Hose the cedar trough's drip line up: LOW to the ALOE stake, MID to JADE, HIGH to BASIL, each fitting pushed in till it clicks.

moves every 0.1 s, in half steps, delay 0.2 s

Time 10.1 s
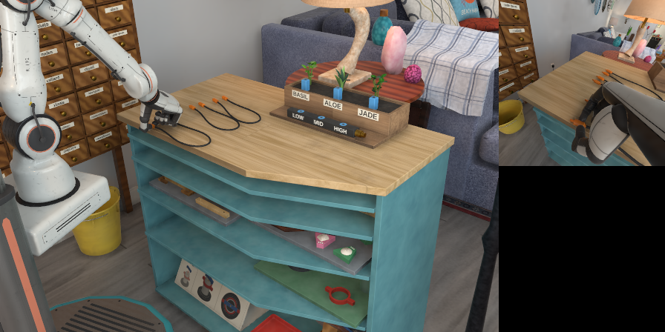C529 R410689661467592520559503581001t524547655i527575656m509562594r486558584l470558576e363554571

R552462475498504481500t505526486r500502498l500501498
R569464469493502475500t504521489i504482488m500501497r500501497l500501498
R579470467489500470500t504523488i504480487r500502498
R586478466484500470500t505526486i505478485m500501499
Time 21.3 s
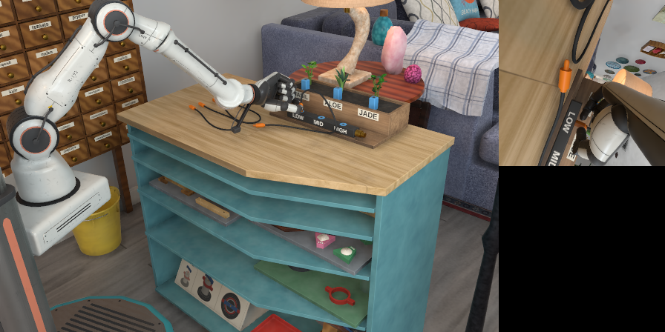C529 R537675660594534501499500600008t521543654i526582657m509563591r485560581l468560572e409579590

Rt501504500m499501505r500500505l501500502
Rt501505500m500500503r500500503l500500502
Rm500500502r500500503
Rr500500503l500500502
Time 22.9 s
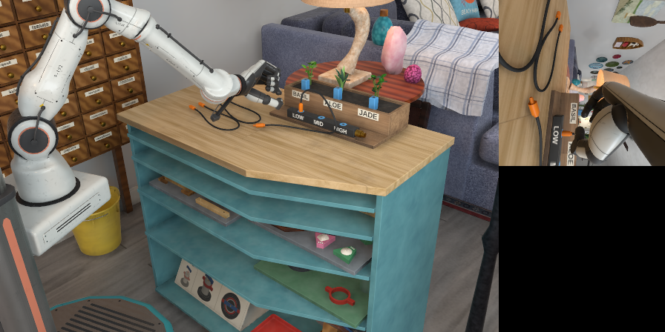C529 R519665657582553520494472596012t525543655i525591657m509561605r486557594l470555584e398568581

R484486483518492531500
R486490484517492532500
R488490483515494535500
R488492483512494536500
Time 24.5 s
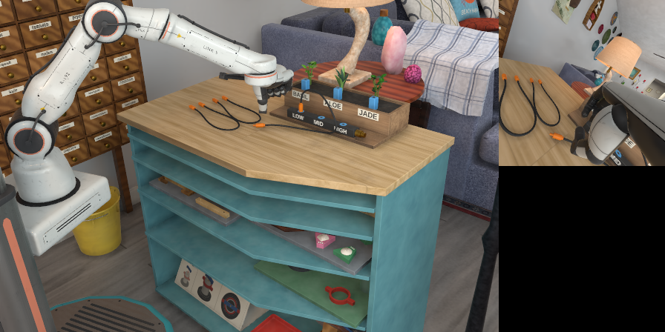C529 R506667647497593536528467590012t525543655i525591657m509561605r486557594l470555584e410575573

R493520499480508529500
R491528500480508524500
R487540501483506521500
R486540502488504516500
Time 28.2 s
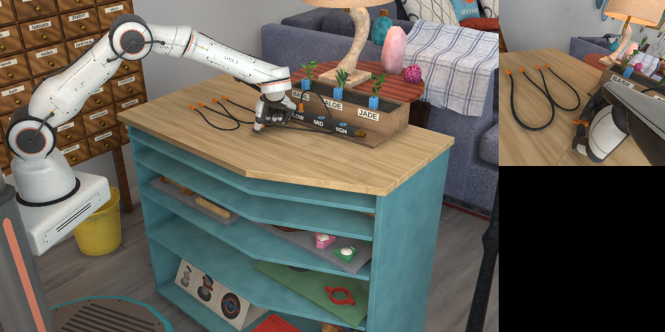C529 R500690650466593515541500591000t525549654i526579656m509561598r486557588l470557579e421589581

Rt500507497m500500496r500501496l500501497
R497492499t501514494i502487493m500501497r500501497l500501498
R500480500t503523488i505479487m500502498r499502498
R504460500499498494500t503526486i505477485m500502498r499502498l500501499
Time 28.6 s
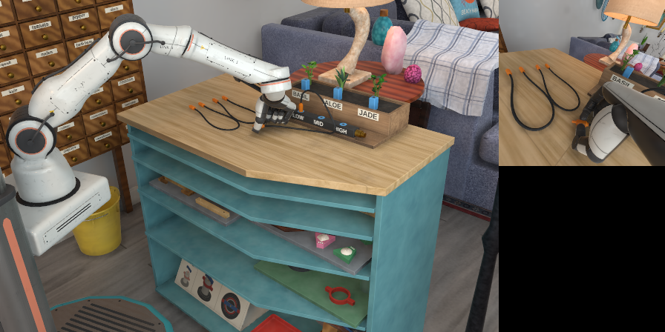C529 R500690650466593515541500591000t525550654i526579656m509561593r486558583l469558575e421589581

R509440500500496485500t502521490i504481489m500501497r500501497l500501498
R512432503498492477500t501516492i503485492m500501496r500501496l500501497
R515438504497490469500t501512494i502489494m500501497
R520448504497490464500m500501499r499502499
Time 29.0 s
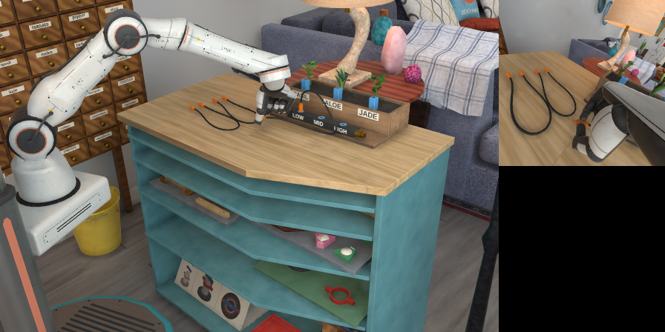C529 R502681650473595514539497592000t525551654i526578656m509563589r486560580l469560573e419585581

R524448505497490464500i502489494l501500500
R528450505497490464500t501514493i502488493m500500501l501500501
R531452506497488464500t501512494i502489494
R533454505497488464500t501514493i502488493
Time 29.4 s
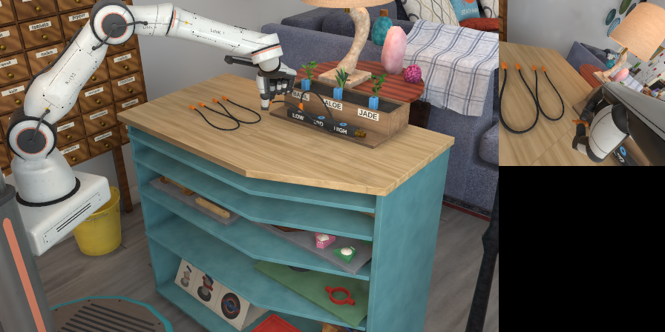C529 R509669651497599511529490595000t525550654i526578656m509564588r485561578l469560571e412578581

R537454505497490464500t502517492i503485492
R540456506497490464500t502519490i503483490
R543460507499490463500t502522488i504480488
R544462506499490463500t503524486i502478486
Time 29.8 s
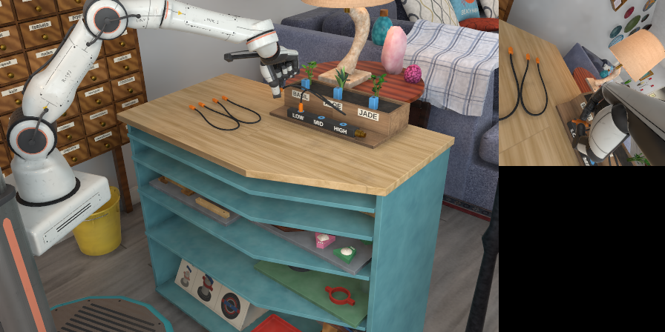C529 R519660652523597509517486598000t525551654i526578656m509564588r485561579l469560572e408575580

R545464504497490464500t505527484i501477485
R545466504497490464500
R546470506499490463500
R546472506499490463500t505526485
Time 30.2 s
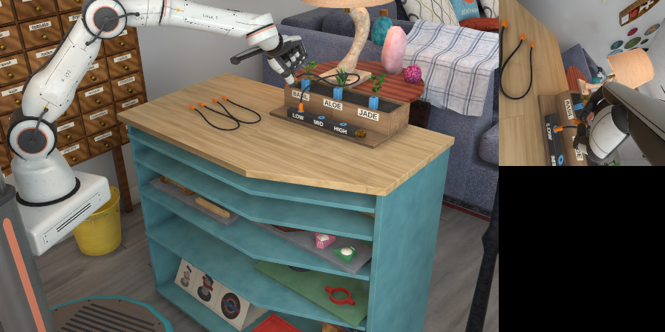C529 R531652654547588511505485599000t524552654i526578656m509564588r485561579l469560572e407574581

R546476506499490463500
R545480504499490463500
R545484504497490464500
R544486505497490464500
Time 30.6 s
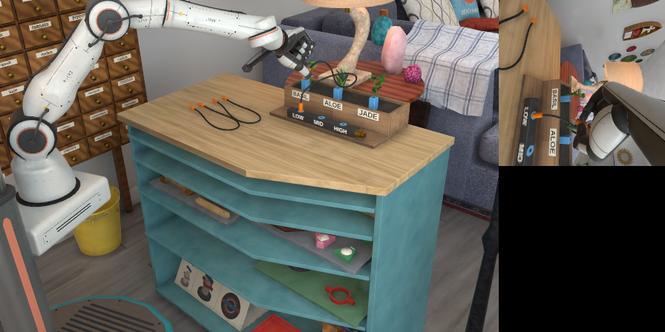C529 R543646656568572514493487599000t524552654i526578656m509564588r485561579l469560572e409576581

R539492504498490466500
R537496503500490465500
R537502503500490465500
R537508503498490466500
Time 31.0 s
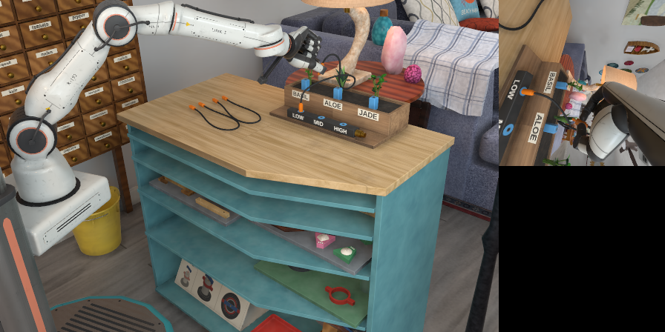C529 R554643658583553519482492598000t524552654i526578656m509564588r485561579l469560572e413579581

R538516503497492469500
R537522503498494477500
R530530504501496487500
R520528504
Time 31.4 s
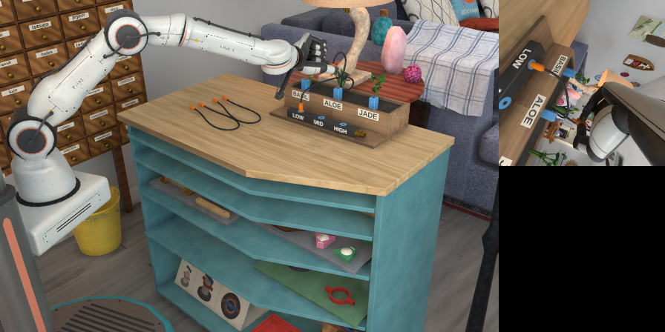C529 R563645659591533524475499597000t524552654i526578656m509564588r485561579l469560572e419586582

R508518503
R501506502t506525486i505478486
Rt505521489i504482489m500501499r500501499l500500499
R497498499t504517492i503486492m500501497r500502498l500501498
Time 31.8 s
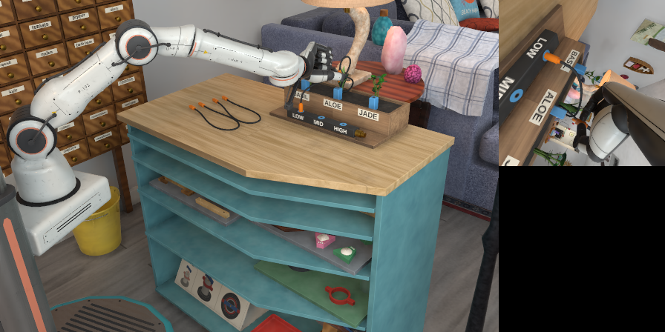C529 R567650660592530526473500596000t524552654i526578656m509564588r485561579l469560572e424593583

Rt503512494i502490495m500501498r500501498
Rm500499500r500500499l501500500
Rm500499502r500499501l501499501
hold
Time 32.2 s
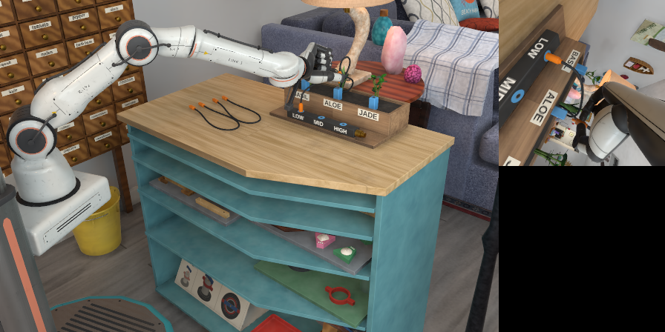C529 R567651660592530526473500596000t525551654i527578656m509565586r485562577l468561570e424593583

R496504500
R495514498
R495520498
R497514497t501513494i502487493m500500501r500500501l501499501
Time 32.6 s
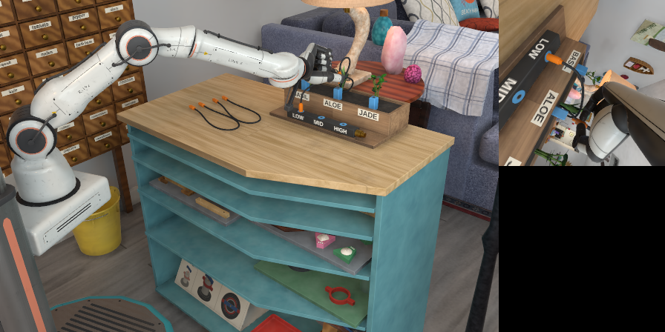C529 R567652660592530526473500596000t525551654i526578657m509564588r486561578l468560571e424593583

R497510499
R497508499
R496506500
R496506500t503516493i503484491
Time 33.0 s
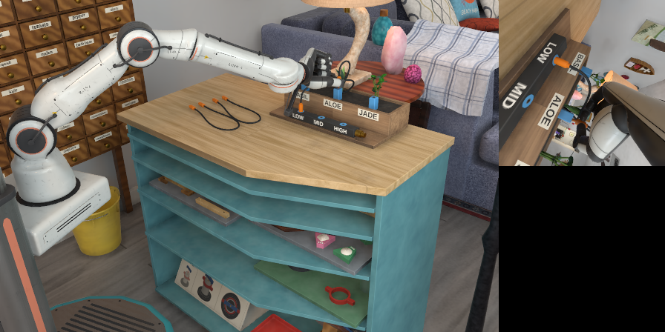C529 R567655660592529526473500596000t524551654i526578656m509564589r486561579l469559572e425594583

Rt504519491i504482489
Rt504521489i504479487
Rt504524487i504477485
Rt505527486i505475484
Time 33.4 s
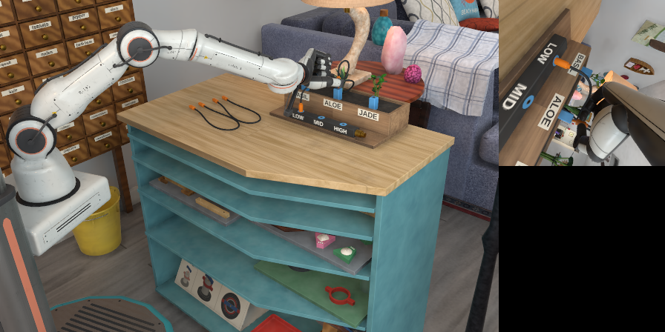C529 R567655660592529526473500596000t523551654i526578656m509564589r486561579l469559572e425594583

Rt505528485i505473482
hold
hold
R500494500
R500482500
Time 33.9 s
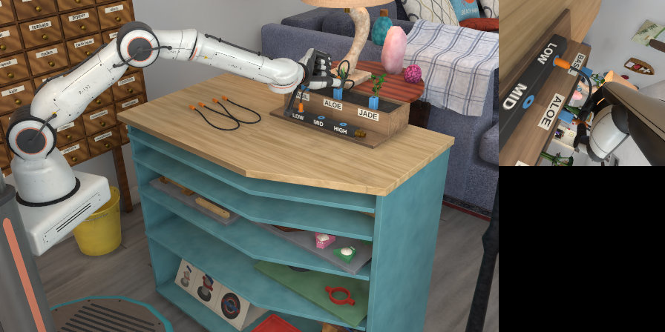C529 R567655660592529526473500596000t523552654i527578657m509564589r486561579l469559572e425594583

R497480499
Rt504524487i504477485m500500499r499501498l500501499
Rt504519490i504481488m500501497r499501497l500501498
Rt503515493i502484492r500501497
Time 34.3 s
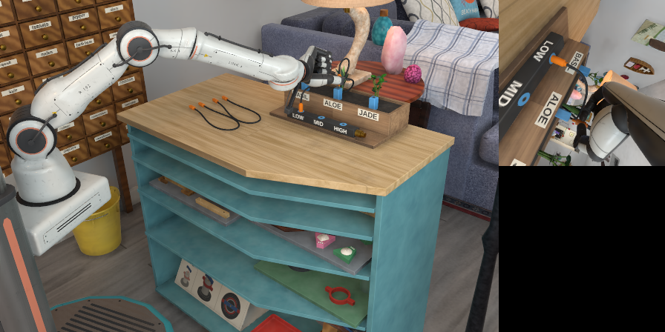C529 R567653660592530526473500596000t523552655i527578657m509564589r486561579l469559572e424594583

Rt503514494i503486493m500500499r500501500l501500500
R497494499m500499502r500500501l501500501
hold
hold
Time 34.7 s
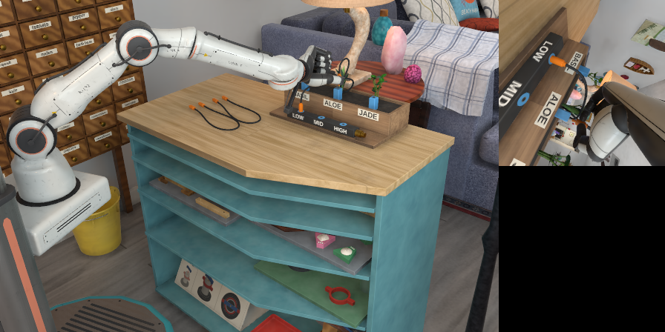C529 R567653660592530526473500596000t523551655i526578657m509565586r486562577l468560570e424593583

R497498499
hold
Rm500500501r500500501l501499501
hold
hold
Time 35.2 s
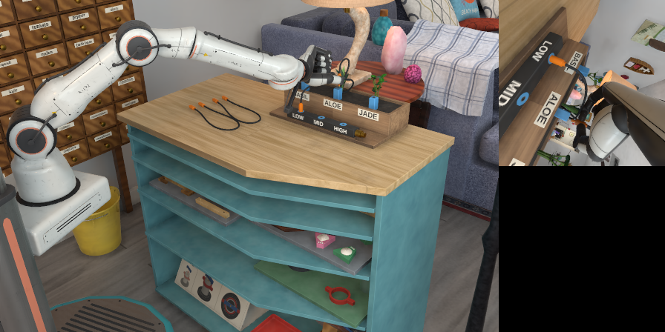C529 R567653660592530526473500596000t524551655i528577658m509564588r486562578l468560571e424593583

hold
hold
hold
hold
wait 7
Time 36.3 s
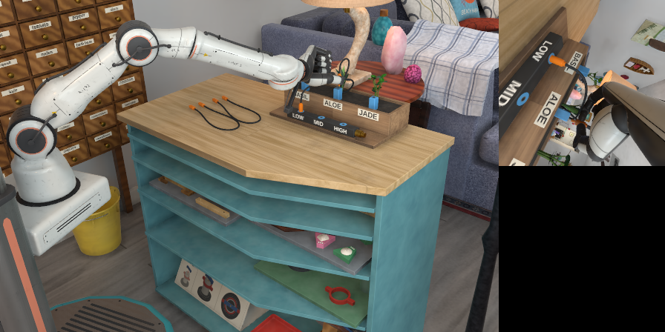C529 R567653660592530526473500596000t524551655i528577658m509564589r486562579l469559572e424593583

hold
hold
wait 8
R494500501504500498500
R492504501506500499500
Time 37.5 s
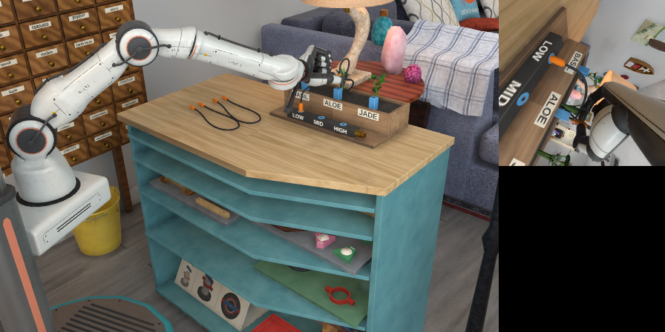C529 R567653660592530526473500596000t524551655i528577658m509564589r486562579l469559572e424593583

R495508502505500498500t503516492i501484491
R497508499502500499500
R497510499
R497508497t502515493i500486492
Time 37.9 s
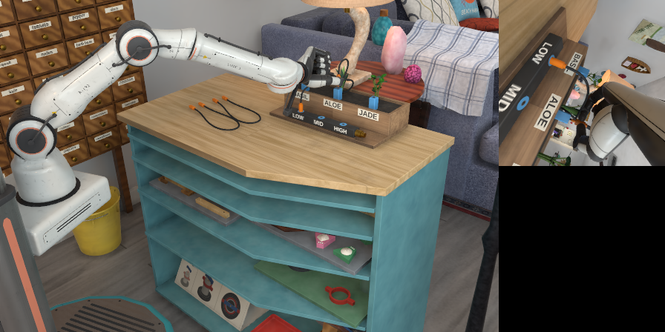C529 R566654660592528527473497596000t524551655i528577658m509564589r486562579l469559572e424594583

hold
R497500499
hold
hold
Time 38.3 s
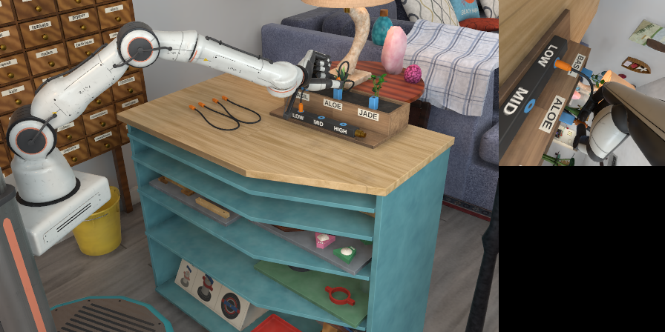C529 R566656660592528527473497596000t523551655i526577658m509564589r486562579l469559572e425594583

Rt503516492i503484491
Rt504519490i504482489
hold
Rt503516492i503484491m500500499
R497500499
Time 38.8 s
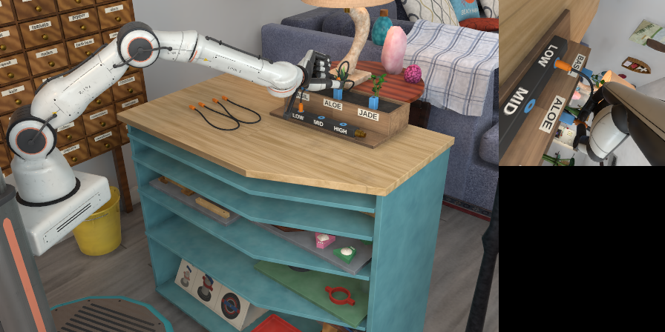C529 R566656660592528527473497596000t523551655i526577658m509564589r486562579l469559572e425594583

R497504499
R499512498t502515493i501486492
R500516500m500500501
R503522501t503517492i503484491
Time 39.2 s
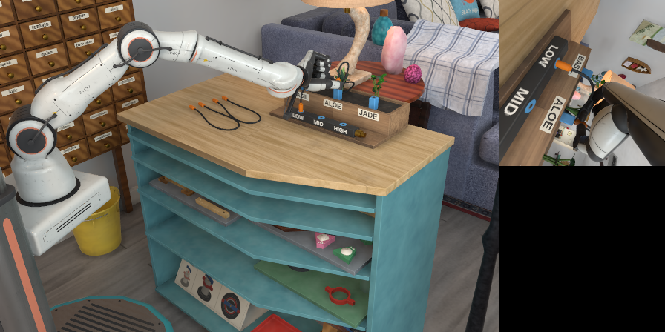C529 R566656660592528527473497596000t524551655i528577658m509564588r486562579l469559572e425594583

R503530503t504519491i504482489
R503538503t505522489i505479487
R503542503t506524488i505477485
R503540503t508527486i506475483
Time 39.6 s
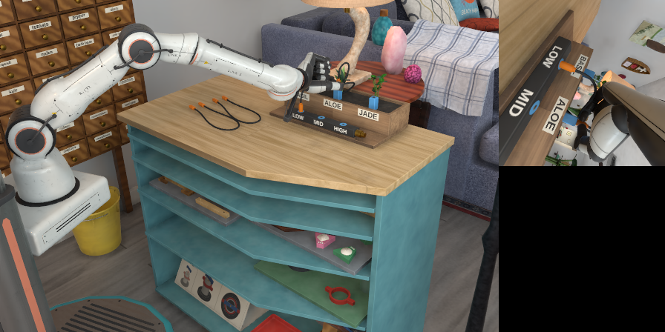C529 R566658660592527527473496596000t521551655i526577658m509564589r486562579l469559572e426596584

Rt509529484i506472480
R503538503
hold
hold
R503512501
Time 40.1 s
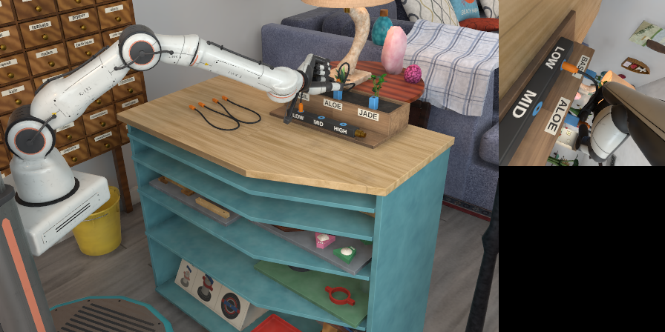C529 R566659660592527527473496596000t518552654i526577657m509564589r486562579l469559572e426597584

R500490500
R500486500
hold
hold
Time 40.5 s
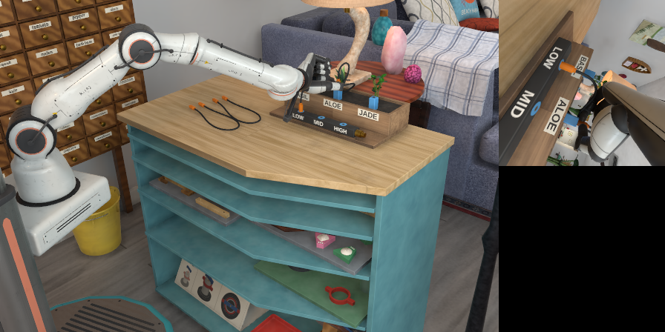C529 R566658660592529527473496596000t520552654i527577658m509564589r486562579l469559572e426596583

Rt508526486i505476483m500499501r500499501l500500501
Rt506513493i502490491m500498507r500497504l501499502
Rt504497499i499507497m499501510r500498507l501497507
Rt503491501i498513499m499499513r500498508l501497511
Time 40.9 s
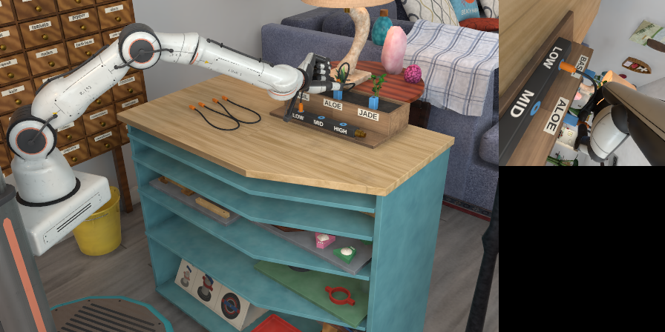C529 R566658660592529527473496596000t520552654i526577657m509563590r486561580l468559572e425595583

Rt502490502i498513501m500499508
Ri498510502m500499505r500500503l501499505
Rt500498500i498506501m500500502r500500503l501500502
R497496499i499503500r500500503
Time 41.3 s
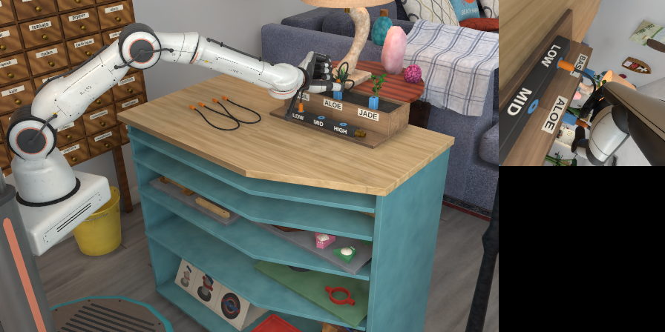C529 R567657660592528527473497596012t524543655i525591656m509562604r486558589l469556583e426595583

Rr500500503
Rt500501500i500499500r500499502
hold
Ri500498500r500499501
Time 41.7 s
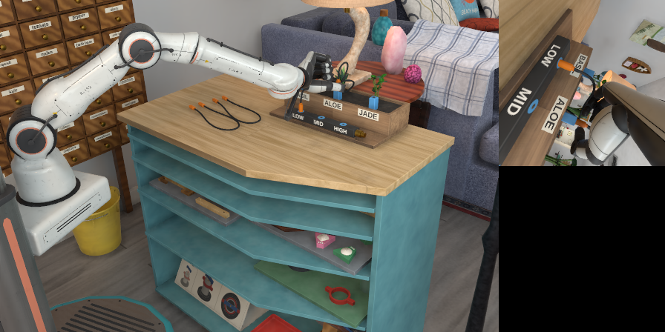C529 R567657660592528527473497596015t524542655i524594656m509562605r486558593l470556585e425595583

Ri500498500
R489490496i500498500
R479476492i500498500
R461458487502500504500i500498500
R440444483502502510500i500498500
R427442484506504517500
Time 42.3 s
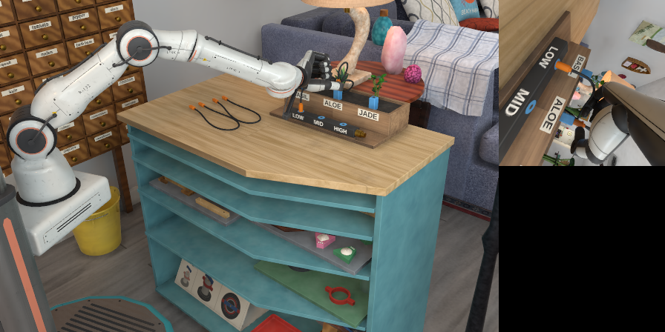C529 R565656660592528527473497596013t524543655i524592657m509562605r486557594l470556585e424592583

R421448489507504525500
R421460496509504531500
R424472501511506535500
R424484506512506536500
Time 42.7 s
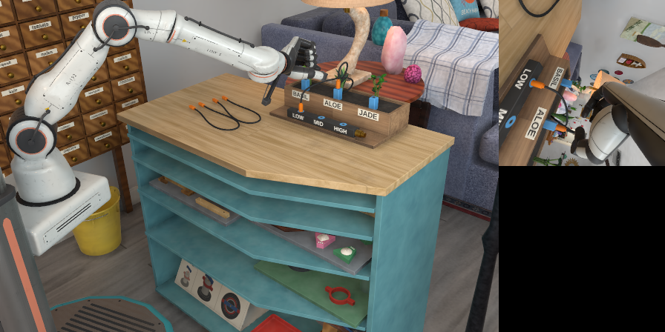C529 R552645657590535526475491596012t524543655i524591657m509562605r486557594l470556585e411577580

R425490509511506535500
R425496514510506533500
R424502516509506535500
R425508518509506535500
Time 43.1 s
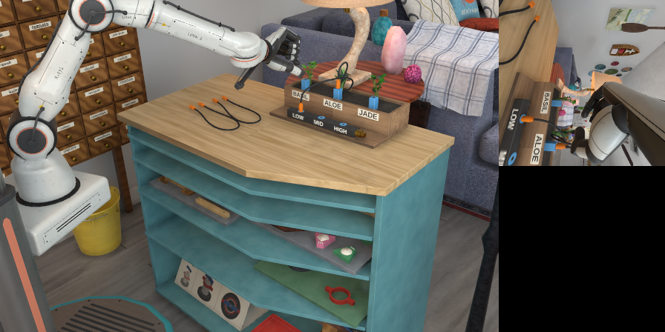C529 R533641658578556526485476596012t524543655i524591657m509562605r486557594l470556585e400568578

R424512521509506535500
R423516523507506534500
R424518525507506534500
R426520526507506534500
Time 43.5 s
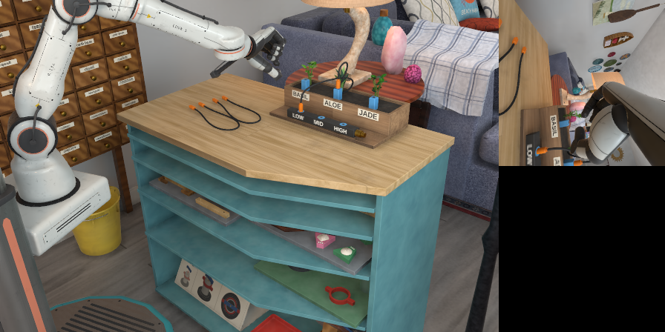C529 R516644662563573528497466594012t524543655i524591657m509562605r486557594l470556585e392563577

R428522526505506535500
R427526528505506535500
R427526528504508533500
R427528528502508534500
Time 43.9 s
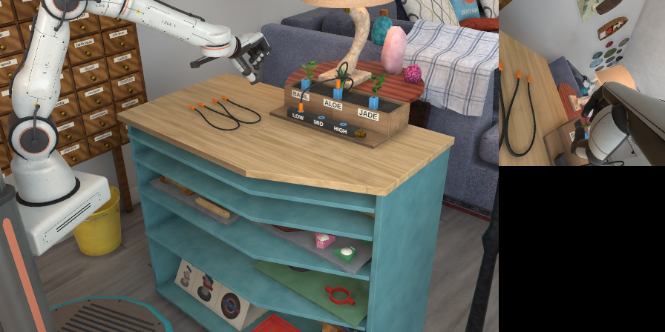C529 R499649668543586528512463592012t524543655i524591657m509562605r486557594l470556585e386561577

R428528530502508534500
R431530531502510534500
R432530530501512532500
R434532529499512533500
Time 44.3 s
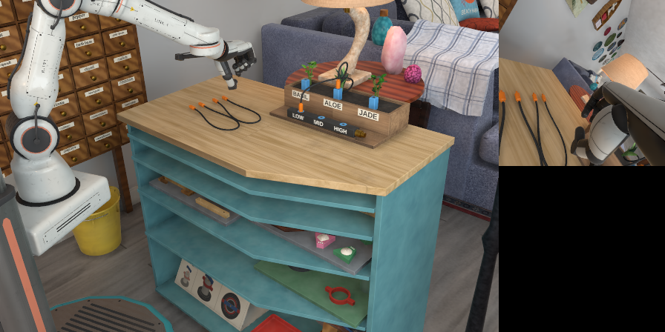C529 R482656675522593528528466590012t524543655i524591657m509562605r486557594l470556585e382560579

R436530529499512533500
R440532527499514533500
R443532525499514531500
R447532524498516529500
